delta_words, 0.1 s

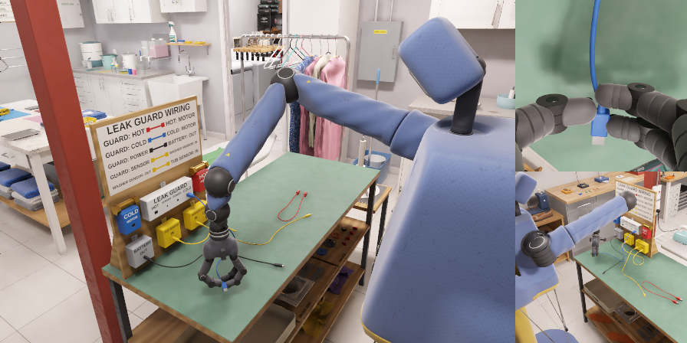R -129 804 920, 2 100 -8, 96 1 28, 3, tips 0 -16 158, 15 4 159, -15 15 160. Base. Camera 843, -1 40 91, 100 2 0

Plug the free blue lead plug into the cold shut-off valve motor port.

R up 11 away 1 tipaway 0 close 3t500526482i500481487m500478487 B500500500
